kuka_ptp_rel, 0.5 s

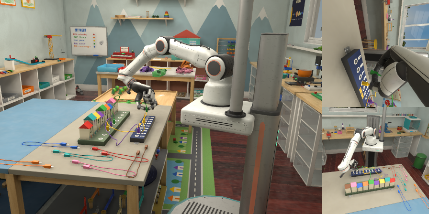R joints 15 71 56 -62 149 58, 520 -96 850, -40 63 -67, -87 -50 5, 0, tips 25 52 154, 26 81 156, 9 64 89, -14 61 80, -31 60 72. Torso joints 576. Base. Camera -274 1303 1338, 43 -86 -28, -89 -45 2

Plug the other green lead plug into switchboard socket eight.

PTP_REL {A1 0.67, A2 3.31, A3 -2.62, A4 0.50, A5 0.42, A6 -1.47}
GRIP(0.5)
